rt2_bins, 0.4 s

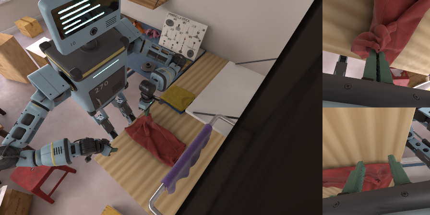R 298 -229 880, -1 45 -89, -99 -11 -4, 45. L 325 53 931, 1 -18 -98, 17 -97 18, 3. Base. Camera 813 -345 1854, -39 43 -81, 77 63 -4

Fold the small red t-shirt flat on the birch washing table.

0 128 128 128 128 128 128 151 130 82 106 163 130 162 254 128 128 128
